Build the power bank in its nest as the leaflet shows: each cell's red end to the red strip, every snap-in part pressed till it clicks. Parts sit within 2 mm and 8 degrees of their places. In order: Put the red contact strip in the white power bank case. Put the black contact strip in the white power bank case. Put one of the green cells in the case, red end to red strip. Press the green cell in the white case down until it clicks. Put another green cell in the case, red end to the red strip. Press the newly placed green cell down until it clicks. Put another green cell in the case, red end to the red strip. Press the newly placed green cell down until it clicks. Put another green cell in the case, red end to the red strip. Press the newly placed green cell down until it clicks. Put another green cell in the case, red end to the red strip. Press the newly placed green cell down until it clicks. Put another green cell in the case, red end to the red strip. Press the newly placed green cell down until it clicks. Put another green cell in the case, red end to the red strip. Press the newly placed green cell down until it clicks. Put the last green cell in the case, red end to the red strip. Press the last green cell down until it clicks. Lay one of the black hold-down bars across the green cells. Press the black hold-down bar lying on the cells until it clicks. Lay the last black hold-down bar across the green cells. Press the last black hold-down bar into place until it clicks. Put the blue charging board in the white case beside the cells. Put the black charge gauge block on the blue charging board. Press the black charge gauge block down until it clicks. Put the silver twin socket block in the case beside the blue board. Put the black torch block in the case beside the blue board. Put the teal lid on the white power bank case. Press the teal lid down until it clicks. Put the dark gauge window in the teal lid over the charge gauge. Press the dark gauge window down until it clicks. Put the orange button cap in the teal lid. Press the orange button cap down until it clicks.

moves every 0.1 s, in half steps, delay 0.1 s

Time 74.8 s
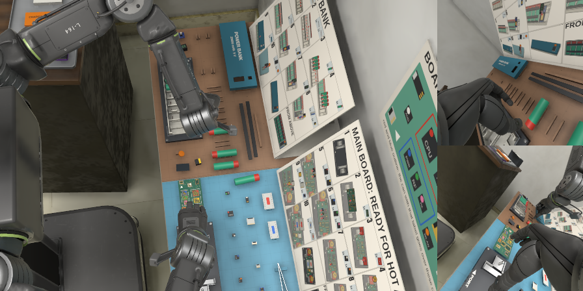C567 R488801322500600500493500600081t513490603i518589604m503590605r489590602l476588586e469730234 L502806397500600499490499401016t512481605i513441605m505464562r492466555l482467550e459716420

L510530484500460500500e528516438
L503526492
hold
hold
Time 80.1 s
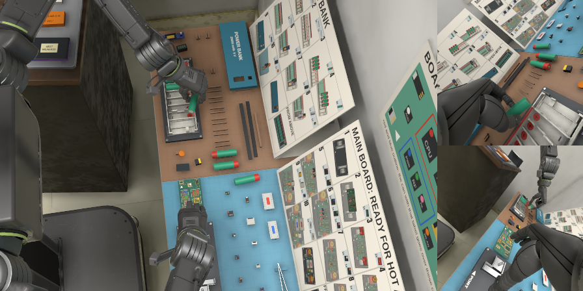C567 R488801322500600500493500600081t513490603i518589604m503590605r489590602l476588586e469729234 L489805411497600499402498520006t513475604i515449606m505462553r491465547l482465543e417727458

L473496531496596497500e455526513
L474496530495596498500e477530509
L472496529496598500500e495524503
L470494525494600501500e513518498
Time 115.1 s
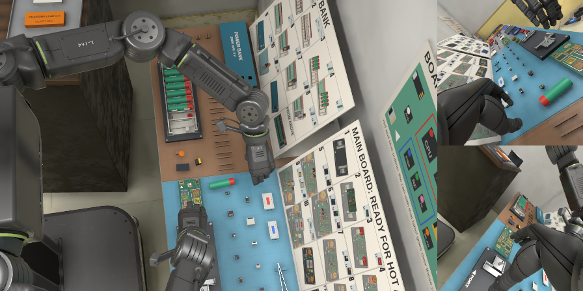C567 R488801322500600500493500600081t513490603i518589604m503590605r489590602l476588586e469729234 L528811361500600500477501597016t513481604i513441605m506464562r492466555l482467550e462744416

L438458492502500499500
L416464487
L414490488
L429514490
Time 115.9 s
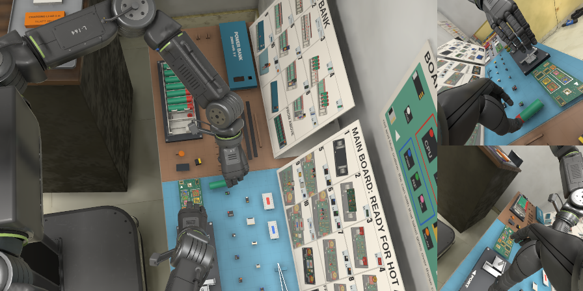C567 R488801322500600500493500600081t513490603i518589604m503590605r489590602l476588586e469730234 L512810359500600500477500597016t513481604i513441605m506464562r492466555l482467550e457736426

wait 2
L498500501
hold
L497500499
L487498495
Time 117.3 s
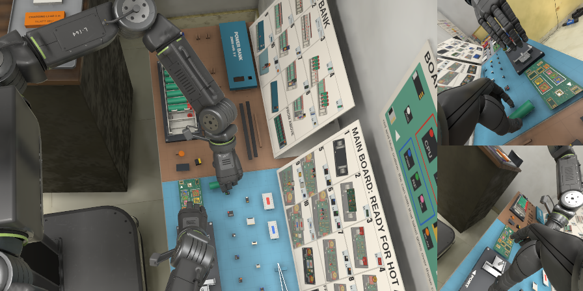C567 R488801322500600500493500600081t513490603i518589604m503590605r489590602l476588586e469729234 L508816357500600500476500597016t513480604i513441605m506464562r492466555l482467550e457738427

L498518501t500495500i500505500
L498510501t500496500i500505500
Lt500496500i500505500
Lt500501500i501506500
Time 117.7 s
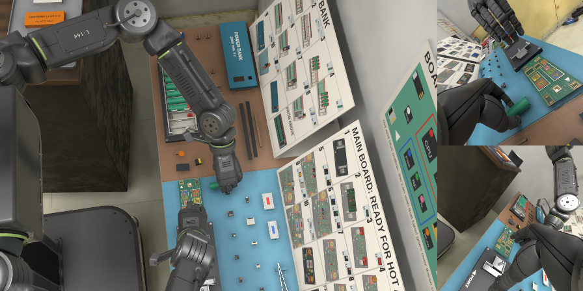C567 R488801322500600500493500600081t513490603i518589604m503590605r489590602l476588586e469729234 L508819358501600500476500597008t513476605i513447606m506464562r492466555l482467550e457740426

Lt500497499i500504499
Lt500491497i501508497m500500499r500500498l500500499
Lt501484495i502513495m500500497l500500498
Li502514495r500500497
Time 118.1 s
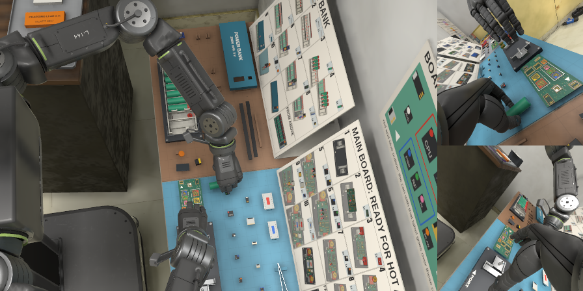C567 R488801322500600500493500600081t513490603i518589604m503590605r489590602l476588586e469729234 L508819357501600500476500597007t513475604i513449605m506463562r492466555l482467549e457741426

Lt502485496m500500497l501500498
Lm500500497r500500498l501500498
Lr500500498
L496494500m500500497r500500498l500500498
L496476500
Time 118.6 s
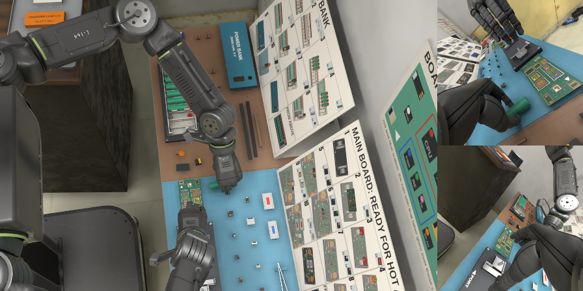C567 R488801322500600500493500600081t513490603i518589604m503590605r489590602l476588586e469729234 L508819358501600500476500597006t513474604i513449605m506463557r492466552l483467546e457741426

L496454502m500500497r500500498l500500498e497468508
L495430504e493454514
L492416515e486450522
L475424541500502500500m500499498r500499498l500499499e468454544
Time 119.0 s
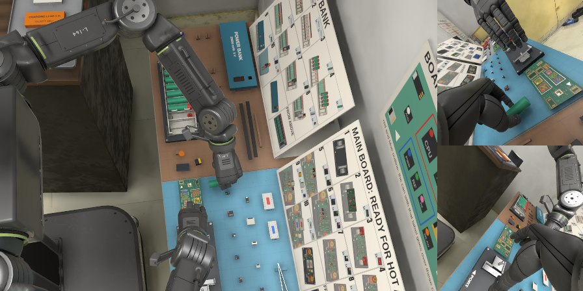C567 R488801322500600500493500600081t513490603i518589604m503590605r489590602l476588586e469729234 L508813358501600500476500597006t513474604i513449605m506463554r492466550l483467544e457736427

L457442572500506500500e451470564
L438466603501508502500e427484584
L426482624499508503500e411498591
L418492635499508503500t501486495i503515494r499499499l500499499e399502590
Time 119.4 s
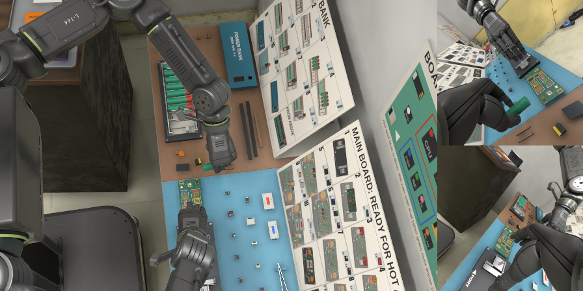C567 R488801322500600500493500600081t513490603i518589604m503590605r489590602l476588586e469730234 L503803367501600500478500598006t513474604i513449605m506462552r492465548l482466543e450730436

L415498638499508503500
L415500638501510502500
L420502634501510502500
L432514612
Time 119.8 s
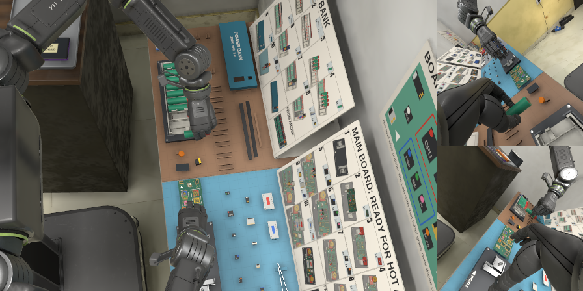C567 R488801322500600500493500600081t513490603i518589604m503590605r489590602l476588586e469730234 L491802388501600500482501598006t513475604i514449605m506462552r491464547l482465542e433731451

L446528586501506502500
L466542554e468516513
L483546528e496510502
L492534511e507510497
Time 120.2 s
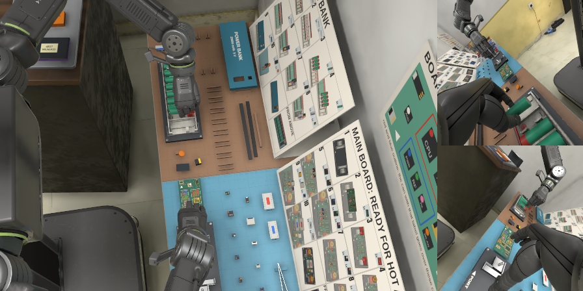C567 R488801322500600500493500600081t513490603i518589604m503590605r489590602l476588586e469729234 L482807405501600499486501599006t513475604i514449605m506462552r491464547l482465542e420734457

Le505508497
L496506500t502485495i501513495
hold
L497500499
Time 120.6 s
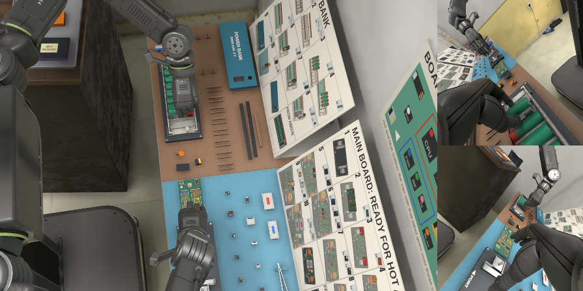C567 R488801322500600500493500600081t513490603i518589604m503590605r489590602l476588586e469729234 L481810405500600500486500599006t513475604i514449605m506462552r491464547l482465542e420735457

hold
hold
L498498496500502500500
L500498496500504500500
hold
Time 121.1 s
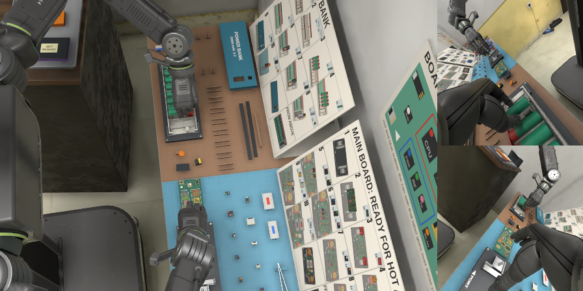C567 R488801322500600500493500600081t513490603i518589604m503590605r489590602l476588586e469729234 L481810405500600500486500599006t513474604i513449605m506462552r491464547l482465542e420735457

hold
L499502498500502500500
L497508499
L497512499
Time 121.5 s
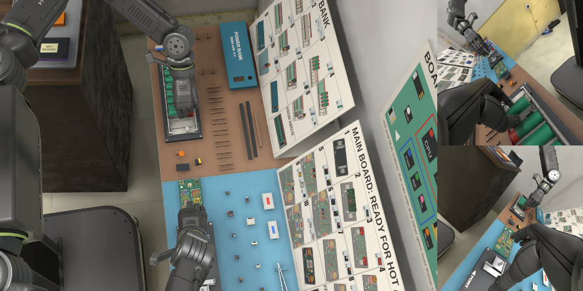C567 R488801322500600500493500600081t513490603i518589604m503590605r489590602l476588586e469729234 L482811405500600500488500599006t513474604i513449605m506462552r491464547l482465542e421735457

L497516499t502489497i502511497
L497512499t501496499i501504499
Lt500501500i500499500
hold
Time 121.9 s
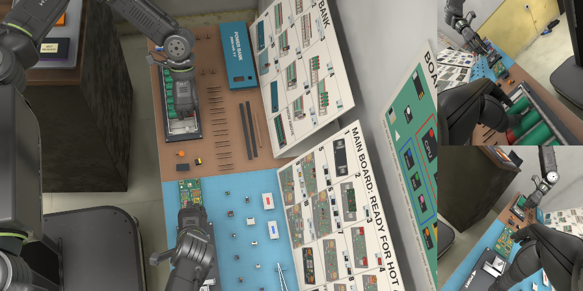C567 R488801322500600500493500600081t513490603i518589604m503590605r489590602l476588586e469729234 L481813405500600500488500599007t513474604i513448606m506462552r491464547l482465542e422736457

Lt500503500i500499499
Lt500504500i500499499
Lt500505500
Li500499500
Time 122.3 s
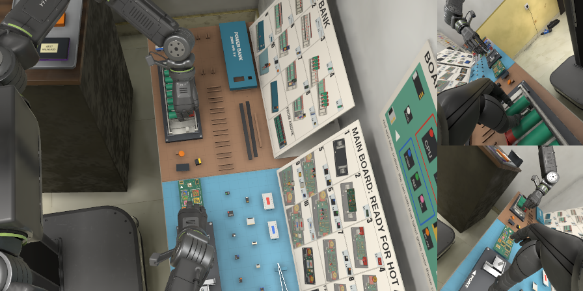C567 R488801322500600500493500600081t513490603i518589604m503590605r489590602l476588586e469729234 L481813405500600500488500599008t513474603i513445605m506462552r491464547l482465542e422736457

Lt500506501
L498492501t500507501
L499482503t499506502i500501501m499501510r500502508l500502508
L497478504t499504501i500503500
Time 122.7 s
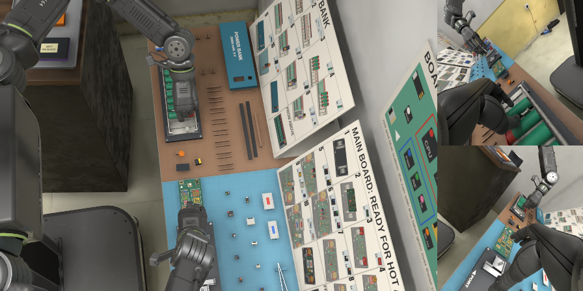C567 R488801322500600500493500600081t513490603i518589604m503590605r489590602l476588586e469729234 L481813405500600500488500599010t513475603i513444605m506462552r491464547l482465542e422736457

L497478504i500505500r500501507
L498484501t500497500i500503499
Lt501492499i501506498m501500500r501500500l501500499
Lt500495500i500502500m500500501r500500501l501500500
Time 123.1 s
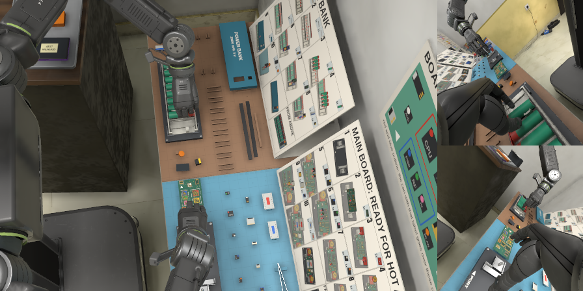C567 R488801322500600500493500600081t513490603i518589604m503590605r489590602l476588586e469729234 L481810405500600500488500599011t512479604i513448605m505463562r491466555l482467550e420735457

Lt500496500i500502501
Lt500498500
Lt500497500i501504500
Lt500497500i501505500
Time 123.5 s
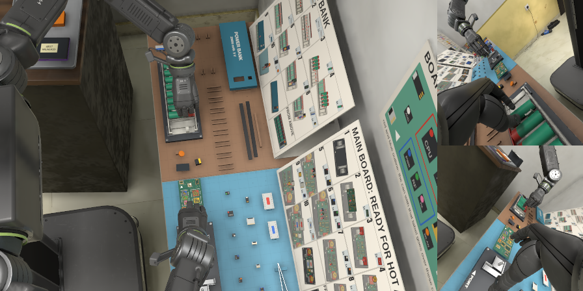C567 R488801322500600500493500600081t513490603i518589604m503590605r489590602l476588586e469729234 L482809405500600500488500599004t513473604i513451606m505463563r491466556l482467550e420735457

Lt500497501i501505500
Lt499497501i500505500
Lt500496500
Lt500494500
